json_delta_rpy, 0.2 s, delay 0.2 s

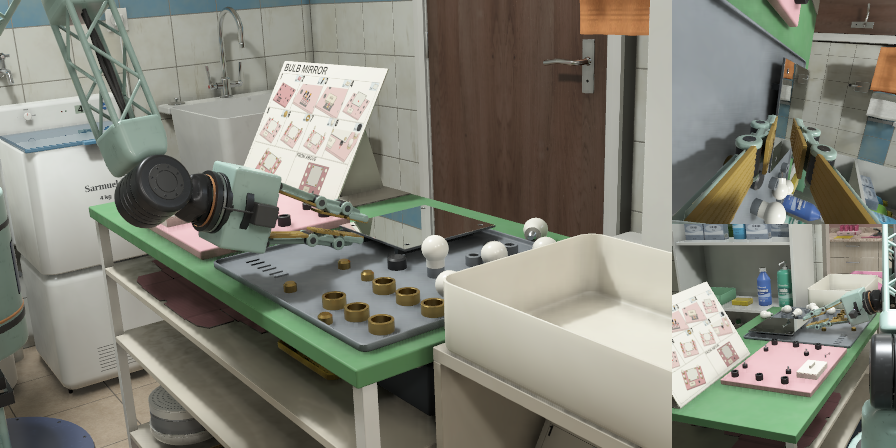R 527 -792 56, 94 0 -35, 35 0 94, 22. Base. Camera -164 -1891 430, 50 82 -27, 84 -53 -7

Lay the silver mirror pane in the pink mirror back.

{"arm": {"position": {"x": 13.4, "y": -6.4, "z": -6.2}}}
